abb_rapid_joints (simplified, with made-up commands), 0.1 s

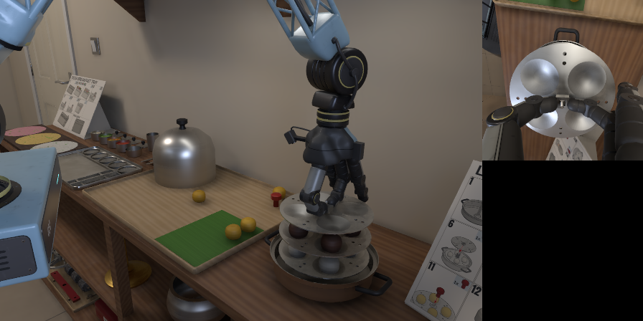R joints 6 33 5 111 -5 36 -23, 672 -15 975, 0 0 -100, 90 44 -1, 15, tips 0 -21 157, 30 106 171, 0 18 159, -30 106 172. Torso joints 566. Camera 260 -597 1328, 34 88 -34, 93 -37 -1
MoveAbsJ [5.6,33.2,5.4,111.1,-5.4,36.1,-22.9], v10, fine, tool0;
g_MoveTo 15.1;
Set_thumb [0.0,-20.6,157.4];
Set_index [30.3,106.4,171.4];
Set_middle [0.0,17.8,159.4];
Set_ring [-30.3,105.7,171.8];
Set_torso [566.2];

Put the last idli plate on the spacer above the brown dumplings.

MoveAbsJ [5.7,33.2,5.4,111.1,-5.4,36.2,-22.9], v10, fine, tool0;
g_MoveTo 14.9;
Set_thumb [0.0,-21.5,157.4];
Set_index [30.3,107.1,171.4];
Set_ring [-30.3,106.5,171.7];
